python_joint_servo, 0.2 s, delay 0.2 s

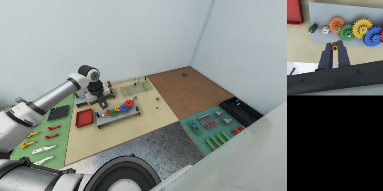R joints -62 98 81 117 79 95 110, 667 21 144, -1 0 -100, 24 -97 0, 12. Torso joints 560. Base. Camera 243 -35 594, 64 -31 -71, -43 -90 0
arm.servo_j([-1.080, 1.704, 1.416, 2.038, 1.379, 1.652, 1.928])
arm.gripper.move(0.012)
torso.move(0.560)
base.move(0.000, 0.000, 0.000)

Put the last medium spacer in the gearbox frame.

arm.servo_j([-0.992, 1.678, 1.487, 2.053, 1.437, 1.598, 1.822])
arm.gripper.move(0.000)
